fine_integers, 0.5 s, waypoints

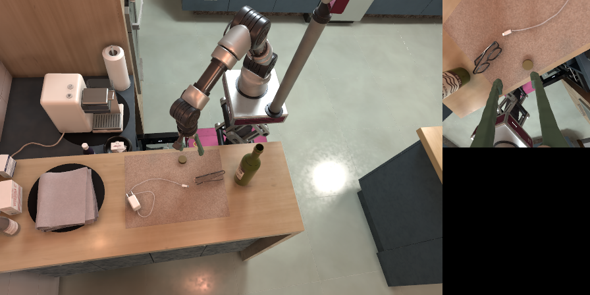R 389 383 1157, -13 2 -99, 91 -39 -12, 66. Camera 504 901 2219, -20 -43 -88, -98 15 14
38938,38265,115701,-25434,-16865,1461,6575

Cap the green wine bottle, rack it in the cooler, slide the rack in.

41631,38363,112052,-24105,-19989,-39,6575
